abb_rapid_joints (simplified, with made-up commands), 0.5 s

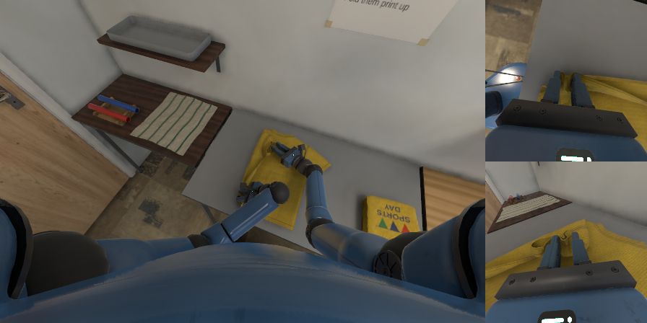R joints 14 12 59 92 -54 73, 629 -168 47, 74 65 -17, 66 -75 0, 25. L joints -54 10 85 -35 -113 -66, 375 5 37, 23 58 -79, 93 -37 0, 24. Torso joints 672. Base. Head 0 60. Camera 97 0 821, 50 0 -87, 0 -100 0
T_ROB_R: MoveAbsJ [14.2,11.6,58.7,91.9,-54.2,72.9], v10, fine, tool0;
T_ROB_R: g_MoveTo 24.5;
T_ROB_L: MoveAbsJ [-54.3,9.9,84.6,-34.6,-113.3,-65.8], v10, fine, tool0;
T_ROB_L: g_MoveTo 24.3;
Set_torso [671.7];
Set_base [0.0,0.0,0.0];
Set_head [0.0,60.0];

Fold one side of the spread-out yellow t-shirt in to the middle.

T_ROB_R: MoveAbsJ [15.0,11.5,58.7,91.6,-54.9,72.8], v20, fine, tool0;
T_ROB_R: g_MoveTo 41.8;
T_ROB_L: MoveAbsJ [-55.0,8.7,86.4,-34.2,-113.7,-65.6], v20, fine, tool0;
T_ROB_L: g_MoveTo 41.5;
